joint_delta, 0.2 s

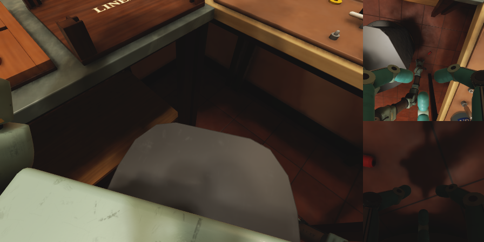R joints 14 40 -80 70 -160 40 43, 233 -315 83, 6 2 -100, -100 -6 -7, 45, tips 0 -31 147, 27 15 147, -26 15 147. L joints 139 7 -97 74 -89 128 31, 402 -11 960, 0 0 -100, 99 13 0, 36, tips 0 26 132, 22 -13 133, -22 -13 132. Torso joints 18. Base. Head 14 57. Camera 90 17 1040, 53 13 -84, 25 -97 0

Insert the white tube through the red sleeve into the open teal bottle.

R501499499497504498498501t500500500i500500500m500500500 L499498499497499500498501t500500501i500500500m500501500 B510489534
